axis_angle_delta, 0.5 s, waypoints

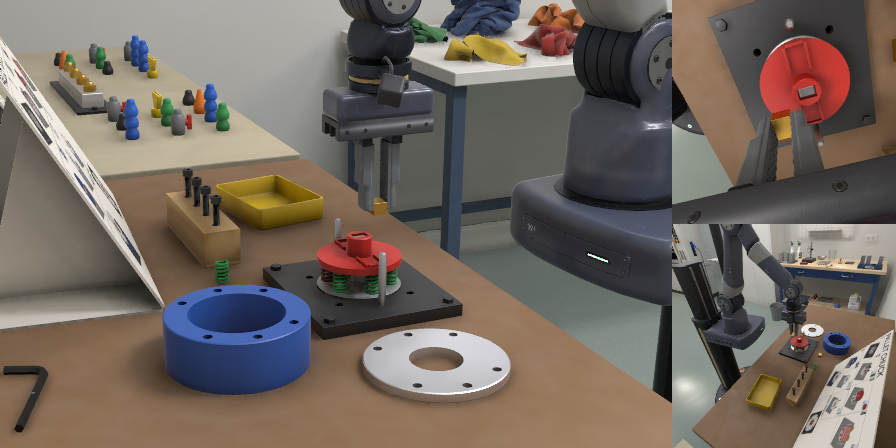R 421 -7 968, 0 0 -100, 99 -13 0, 15. Base. Camera 1043 947 1329, -48 -81 -33, -86 51 0

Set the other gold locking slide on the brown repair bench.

position: -7.3 -9.0 -0.6; rotation: -0.26 -0.84 0.47 0.5; gripper: 0.0
base: 0.0 0.0 0.0
